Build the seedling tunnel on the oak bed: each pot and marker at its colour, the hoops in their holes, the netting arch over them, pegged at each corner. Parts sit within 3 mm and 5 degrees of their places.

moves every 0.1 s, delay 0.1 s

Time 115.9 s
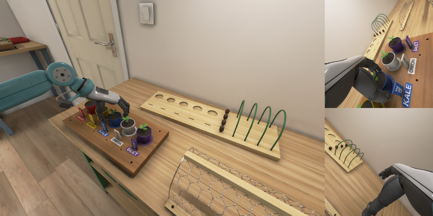C537 R610545275500600500545500589096t515488623i521606624m504606625e624549211 L452589350502600502407503463065t515493624i524413625m506413625e379551290 E527537

L500474500
L500474500
L500480500
L500489500
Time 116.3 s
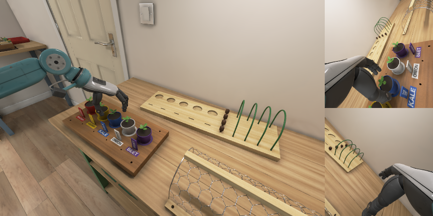C537 R610545275500600500545500589096t515488623i521606624m504606625e624549211 L452579350502600502407503463065t515493624i524413625m506413625e379544291 E527537

L500495500
hold
hold
hold
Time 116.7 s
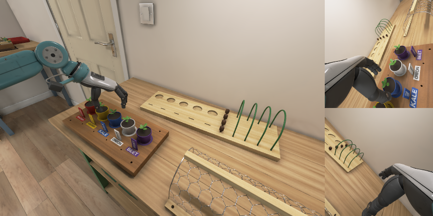C537 R610545275500600500545500589096t515488623i521606624m504606625e624549211 L452576350502600502407503463065t515493624i524413625m506413625e379541291 E527537

Li500499500m500501500
Lt500504501i498494501m499512496
Lt500511500i495487500m499534479
Lt500516499i494484499m500540461
Lt500515498i493487497m501529458
Lm501512472
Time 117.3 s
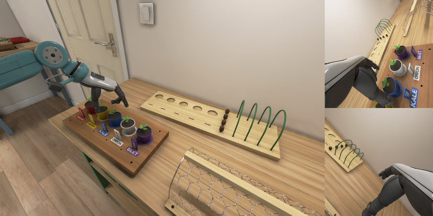C537 R610545275500600500545500589096t515488623i521606624m504606625e624549211 L452576350502600502407503463066t515506624i519398625m505451598e379541291 E527537

hold
Lm500501494
Lm500500495
hold
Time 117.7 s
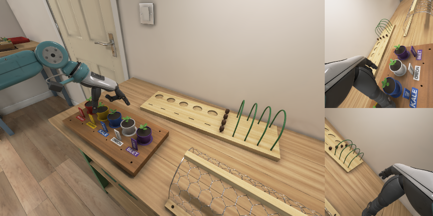C537 R610545275500600500545500589096t515488623i521606624m504606625e624549211 L452576350502600502407503463072t515512623i515394623m506457577e379541291 E527537

hold
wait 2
Le500496500
hold
hold
